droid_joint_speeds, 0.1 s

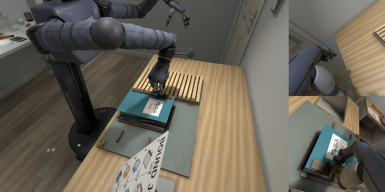R joints 103 15 -117 85 97 -104 166, 528 -146 98, 0 0 -100, -20 -98 0, 14, tips 15 31 124, 24 57 125, 6 62 125, -10 43 56, -22 42 51. L joints 59 62 -30 116 64 -97 37, 514 325 249, 0 0 -100, -100 0 0, 96, tips 15 12 123, 21 -106 124, 4 -106 125, -12 -107 122, -28 -104 102. Torso joints 635. Base. Camera 634 -723 578, -23 72 -65, 96 29 -2

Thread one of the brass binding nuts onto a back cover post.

[0.00, 0.00, 0.00, 0.00, 0.00, 0.00, 0.00, 1.00, -0.001, -0.031, 0.011, 0.000, 0.000, 0.000, 0.001, 0.019, 0.010, 0.000, 0.000, 0.000, 0.000, 0.000, 0.000, 0.00, 0.00, 0.00, 0.00, 0.00, 0.00, 0.00, 0.00, 0.000, 0.000, 0.000, 0.000, 0.000, 0.000, 0.000, 0.000, 0.000, 0.000, 0.000, 0.000, 0.000, 0.000, 0.000, 0.000, 0.000, 0.000, 0.00]
